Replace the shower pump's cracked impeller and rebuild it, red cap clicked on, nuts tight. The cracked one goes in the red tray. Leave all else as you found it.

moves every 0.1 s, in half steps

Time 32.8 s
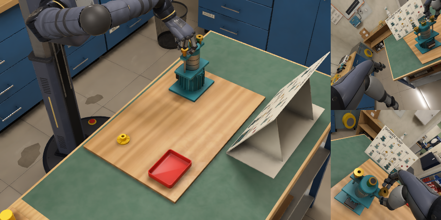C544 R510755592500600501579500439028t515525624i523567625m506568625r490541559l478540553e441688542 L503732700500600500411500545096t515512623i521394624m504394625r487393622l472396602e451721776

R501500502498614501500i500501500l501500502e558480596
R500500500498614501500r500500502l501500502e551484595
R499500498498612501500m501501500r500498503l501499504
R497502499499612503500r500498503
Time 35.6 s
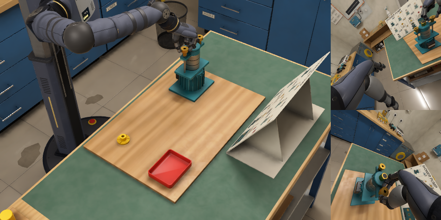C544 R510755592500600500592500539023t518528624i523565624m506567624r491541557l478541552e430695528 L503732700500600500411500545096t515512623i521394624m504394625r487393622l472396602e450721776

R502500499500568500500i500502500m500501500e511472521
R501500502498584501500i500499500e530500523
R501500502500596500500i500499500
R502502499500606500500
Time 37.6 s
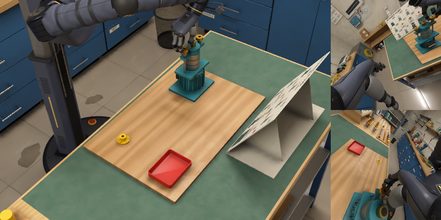C544 R510755593500600500421500439020t516530624i524566625m506565625r490540563l479540557e461694575 L503732700500600500411500545096t515512623i521394624m504394625r487393622l472396602e451721776

R499500498500470500500t501512497i499492498m500493498r500500497e493480499
R499498498502426499500r500500497l501501498
R499498498500398500500r500500497l500500498
R502500499500390500500t501514496i499492498l500500498e467456463
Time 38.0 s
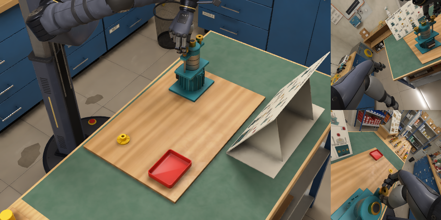C544 R510755593500600500467500406020t516530624i524565625m506564625r490540560l479540554e458688572 L503732701500600500411500545096t515512623i521394624m504394625r487393622l472396602e450721776

R502500499500390500500r500501497l500500498
R501500497500392500500l500501498
R502500499500392500500r500501498l500501498e454476432
R502500499502390499500
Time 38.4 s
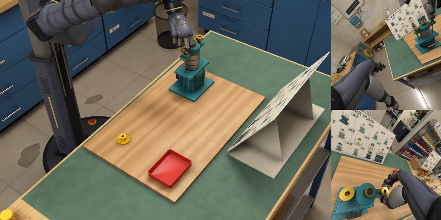C544 R510755593500600500547500412020t515530624i524565625m506564625r490541557l478541552e449681560 L503732701500600500411500545096t515512623i521394624m504394625r487393622l472396602e450721776

R502500499502390499500r500501499l500501499e445500414
R502500499500392500500
R502500499500392500500e445526414
R503500501502394499500
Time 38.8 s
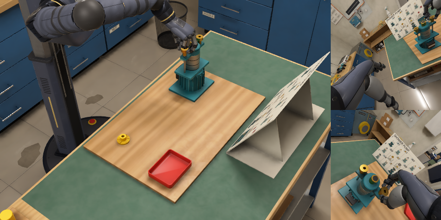C544 R510755592499600500597500475020t515529624i524565625m506564625r490542556l478542551e437684541 L503732700500600500411500545096t515512623i521394624m504394625r487393622l472396602e450721776

R503500501502402499500t501515495r499501499e457540434
R503500501502414499500
R503500501502422499500
R503500501500438500500t500507498i500497499m500497499
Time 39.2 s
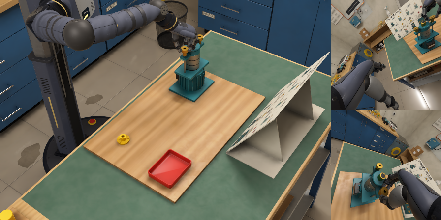C544 R510755592500600500593500537020t516529624i524564625m506563625r490543556l478542551e430693529 L503732700500600500411500545096t515512623i521394624m504394625r487393622l472396602e450721776

R503500501500460500500t500500501i500501500m500501500r501500500
R503500501500500500500t500499500i500502500m500502500e499494503
R500500500501544502500t500498500i500503500m500503500e501462520
R499502503501570502500i500503500m500503500e512470523
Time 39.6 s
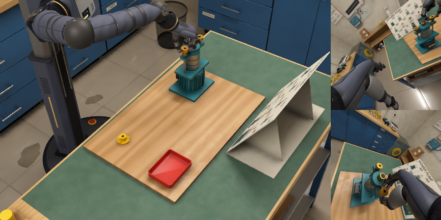C544 R510755592499600500596500527025t515526624i524567625m506566625r491543556l478542551e430692530 L503732700500600500411500545096t515512623i521394624m504394625r487393622l472396602e450721776

R499502503500584500500i500501500
R500500500498594501500
R502498499498596501500
R502500499497596499500
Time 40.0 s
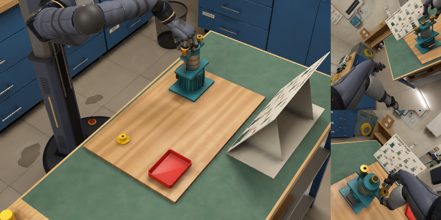C544 R510755592500600501591501459027t515526624i524567625m506567625r491543556l478542551e437686539 L503732700500600500411500545096t515512623i521394624m504394625r487393622l472396602e450721776

R500500500497596499500
R500500500498596501500e553486581
R500500500499598503500
R500500500499598503500
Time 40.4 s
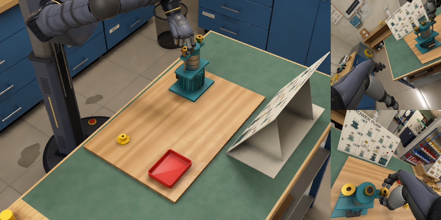C544 R511754592501600501541500409027t515526624i524567625m506567625r491543556l478542551e448683555 L503732700500600500411500545096t515512623i521394624m504394625r487393622l472396602e451721776

R498502501499596503500e543512570
R498502501499596503500e536508571
R498500501498594501500m500501500r499499502l500499501
R498500501498588501500t500505500i500496500m500496500r499497510l501497508
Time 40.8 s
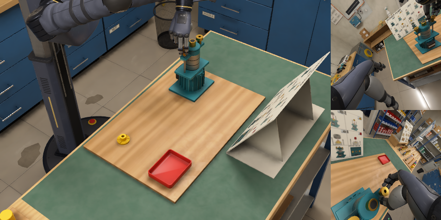C544 R510755593500600500471500404027t515526624i524567625m506568625r490542557l478541552e456686569 L503732701500600500411500545096t515512623i521394624m504394625r487393622l472396602e450721776

R499500498500562500500
R499500498500524500500i500501500m500501500
R498500501500468500500t501504499i499500500m500499499e490484494
R500500500500424500500t502510497i499497499m500496498r500501498l500501498
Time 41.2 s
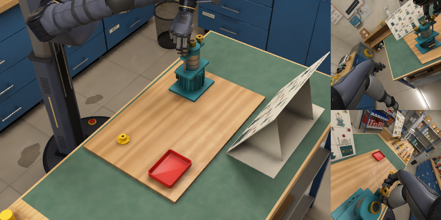C544 R511755593500600500470500405022t516529624i523566625m506567625r490540566l479539559e457688571 L503732700500600500411500545096t515512623i521394624m504394625r487393622l472396602e450721776

R499498498500408500500t501515495i499492498m500491497r500500497l501500497
R499498498500404500500l501500497e463470449
R499498498500404500500t498514496m500492498r500500497l501501498
R497498499500404500500t496514496i499494499r500500497l500500498
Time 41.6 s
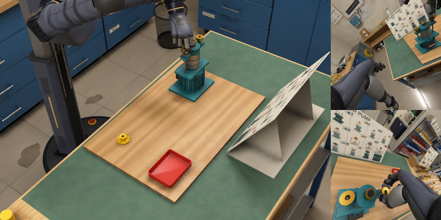C544 R511755593500600500540500408017t522532624i523563624m506565625r490540562l479540555e450683561 L503732701500600500411500545096t515512623i521394624m504394625r487393622l472396602e451721776

R497498499500404500500t493514496l500500498e453494425
R496498497500404500500t491512496i500497499m500492497r500501497l500500498
R493498495500404500500e446514417
R492498493502404499500t494512496i500496499m500491497r500501497l500501498e446522420
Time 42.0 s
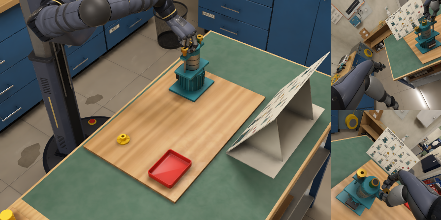C544 R511755594500600500591500458009t523538622i523559623m507564625r490541559l479540553e441683545 L504732701500600500411500545096t515512623i521394624m504394625r487393622l472396602e450721776

R492498488502404499500e447532424
R494496488502406499500r500501498e454542432
R495496487502412499500i500498500l500501499e463542445 L497498495
R499498489502418499500t493501500i500499500m499494498r500501499e475542459
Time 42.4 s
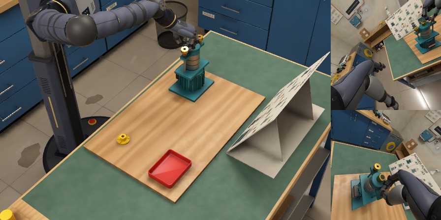C544 R510755594499600500597501525000t525545620i523557624m507563625r490542557l478541551e431691531 L503732701500600500411500545096t515512623i521394624m504394625r487393622l472396602e450721776

R502498490502436499500t492497502i500501501m499495499r500501499l500501499
R501498488502460499500t491495502m500496499r500502499
R501496488500482500500t491494503i500501501r500501500l501500500 L498498496
R503492487500494500500t491494502m500497499r500500502l501499502
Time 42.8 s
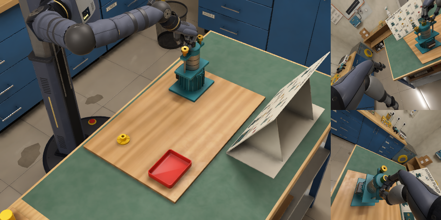C544 R510754594500600500587500550003t524542622i523558625m507562625r490543556l478541551e430697528 L503732701500600500411500545096t515512623i521394624m504394625r487393622l472396602e451721776

R503492487t491493502i500501500r500499503l501499503
Rt491495501m500497500r500499503l500499503
Rr500499503l500499503
Rt492498501r500499503
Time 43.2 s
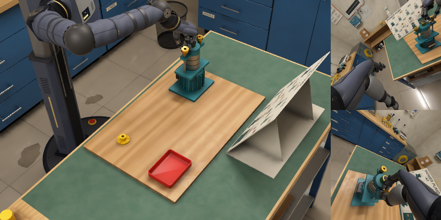C544 R510753594500600500586500550008t523538623i523559625m507562626r490541560l478540555e430697528 L503732701500600500411500545096t515512623i521394624m504394625r487393622l472396602e451721776

Rm499497499l501500502
R503498487t492498501m499498499r500499502
R503494487l500500502
R503478487500508500500r500500502
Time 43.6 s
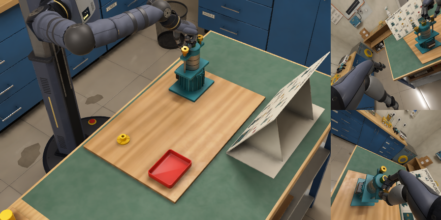C544 R510753594500600500587500550009t522537624i523559625m506563626r490540563l479540557e430696528 L503732701500600500411500545096t515512623i521394624m504394625r487393622l472396602e451721776

R503458489500514500500
R497442490500522500500
R487434496500528500500t499495500i501503501m500502500r500500502l500500502e478452509
R465446493500530500500
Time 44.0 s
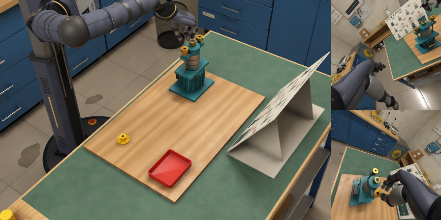C544 R508740592500600500594500534012t515534624i524561625m506561625r490541565l478540559e427689529 L503732700500600500411500545096t515512623i521394624m504394625r487393622l472396602e451721776

R443470489500530500500t500496500
R426496479500532500500i500501500l501499501
R417514475498534501500
R428540478499534503500e459494485
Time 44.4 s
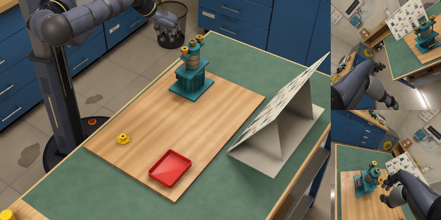C544 R492740587501600500600499510016t515531624i524562625m506562625r490541566l479539560e415685525 L503732700500600500411500545096t515512623i521394624m504394625r487393622l472396602e450721776

R450564485501536502500
R471584492500536500500
R484600495498536501500
R488606495499536503500e554522513
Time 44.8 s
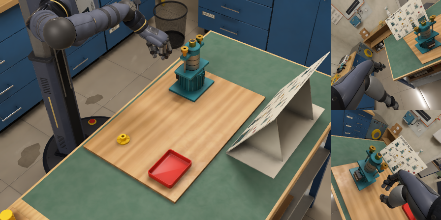C544 R486760585500600500598500482016t515531624i524562625m506562625r490541566l479539560e417688524 L503732701500600500411500545096t515512623i521394624m504394625r487393622l472396602e451721776

R490606494501536502500e560530516
R488606495500536500500e565542518
R489606497499534498500e568554519
R492604497499528498500e561560518
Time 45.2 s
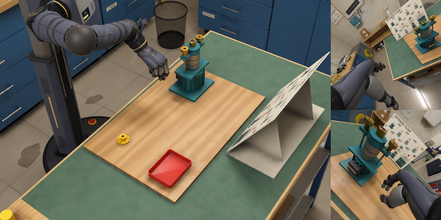C544 R484783584500600500591500458016t515531624i524562625m506562625r490541566l479539560e431697528 L503732700500600500411500545096t515512623i521394624m504394625r487393622l472396602e450721776

R496602497500518500500e547582508
R496590497500510500500e528586497
R497572499e519564502
R497548499e510540502
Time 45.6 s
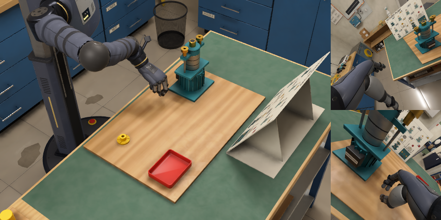C544 R483801584500600500588500452016t515531624i524562625m506562625r490541566l479539560e438713529 L503732700500600500411500545096t515512623i521394624m504394625r487393622l472396602e451721776

R500526500e504526498
R500512500e497520495
Re498506496
hold
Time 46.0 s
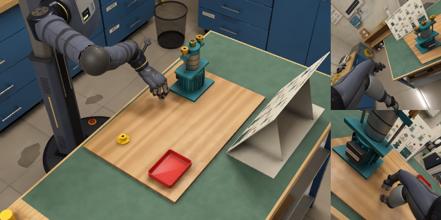C544 R483804584500600500588500452016t515531624i524562625m506562625r490541566l479539560e438717529 L503732700500600500411500545096t515512623i521394624m504394625r487393622l472396602e451721776

hold
R501468502500504500500
R501432502500510500500t500496500i500504500m500504500
R503406501500512500500t500494500i500506500m500506500e487442500
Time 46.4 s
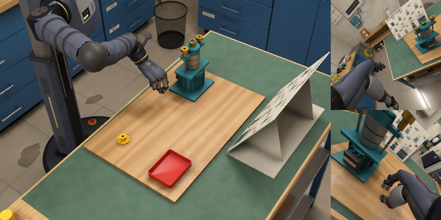C544 R483794584500600500585500448020t515529624i524564625m506565625r490541566l479539560e437713528 L503732700500600500411500545096t515512623i521394624m504394625r487393622l472396602e450721776

R506396504500514500500e488432506
R509390504500514500500t500497500i500503500m500503500e486434507
R510390506499514503500e487440509
R512392505499514503500e487440514
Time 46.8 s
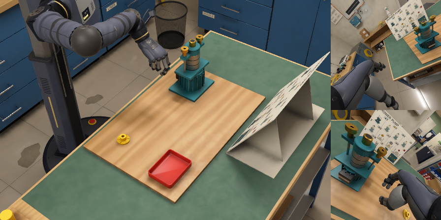C544 R485770585500600500579500439028t515525624i524569625m506569625r490541566l479539560e434699530 L503732700500600500411500545096t515512623i521394624m504394625r487393622l472396602e450721776

R512394505500514500500e486442516
R517398507500514500500
R528406510500514500500
R550428515500516500500
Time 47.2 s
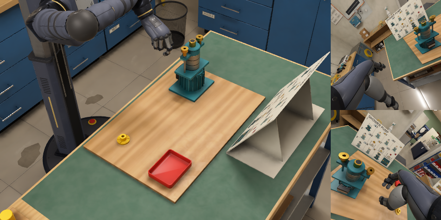C544 R490749587501600500572500431029t515525624i524569625m506569625r490541566l479539560e432688534 L503732700500600500411500545096t515512623i521394624m504394625r487393622l472396602e451721776

R573454519500516500500
R583476522500512500500
R580494520500510500500e547498552
R556512514500508500500
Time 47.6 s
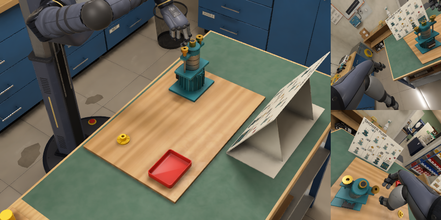C544 R507744592499600500565501424029t515525624i524569625m506569625r490541566l479539560e442686545 L503732700500600500411500545096t515512623i521394624m504394625r487393622l472396602e451721776

R533524508499506498500
R514522502
R504514500
hold
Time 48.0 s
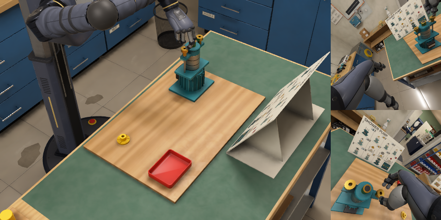C544 R510748592500600500564500423029t515525624i524569625m506569625r490541566l479539560e446688548 L503732700500600500411500545096t515512623i521394624m504394625r487393622l472396602e450721776

hold
hold
R497510499
R499520498
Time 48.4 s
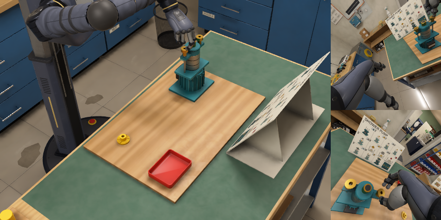C544 R510750592500600500564500423029t515525624i524569625m506569625r490541566l479539560e446688548 L503732700500600500411500545096t515512623i521394624m504394625r487393622l472396602e450721776

R500524500
R500524500t500504500i500496500m500496500
R500518500t500505500i500495500m500495500
R500510500t500505500i500495500m500495500
